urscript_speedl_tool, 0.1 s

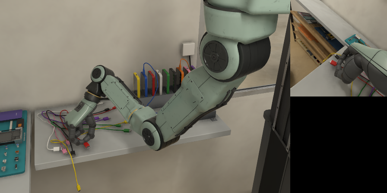R -237 743 1024, 6 99 -9, -82 0 -57, 0, tips 23 48 129, 25 63 131, 8 54 75, -14 52 66. Camera 1612, 0 47 88, 100 1 0

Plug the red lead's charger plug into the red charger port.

speedl(in_tool([0.045, -0.081, -0.028, -0.01, -0.21, -0.09]), a=5)
rq_move(255)
set_thumb([0.000, 0.000, 0.000])
set_index([0.000, 0.000, 0.000])
set_middle([0.000, 0.000, 0.000])
set_ring([0.000, 0.005, 0.016])
